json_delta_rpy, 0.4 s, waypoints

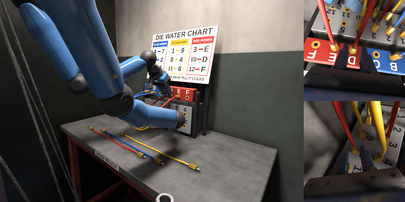R 625 16 70, 52 76 -39, -8 50 86, 30. L 622 26 234, 63 9 -77, -16 99 -1, 30. Base. Camera 23 -603 384, 61 76 -22, 79 -62 1

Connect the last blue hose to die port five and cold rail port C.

{"right": {"position": {"x": -25.2, "y": -57.7, "z": 1.5}, "rotation": {"roll": -7.2, "pitch": 5.3, "yaw": -10.9}}, "left": {"position": {"x": -61.4, "y": 46.2, "z": 34.9}, "rotation": {"roll": 1.0, "pitch": -1.0, "yaw": 12.7}}, "base": {"forward": 0.2, "left": 0.0, "turn_left": 0.0}}
